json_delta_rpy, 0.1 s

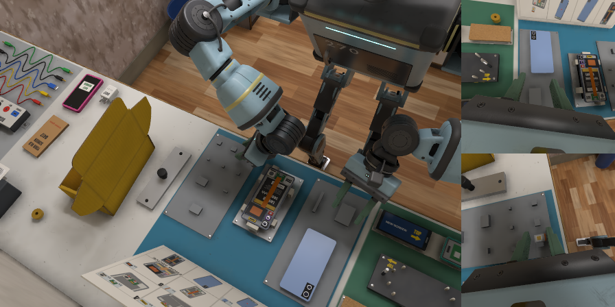R 450 -177 882, 1 -60 -80, -100 -3 0, 33. L 515 138 960, 62 -15 -77, -23 -97 0, 50. Base. Camera 882 154 1836, -37 -33 -87, -50 86 -11

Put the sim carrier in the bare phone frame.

{"right": {"position": {"x": -0.4, "y": 0.3, "z": -1.9}, "rotation": {"roll": 0.0, "pitch": 0.0, "yaw": -0.2}}}
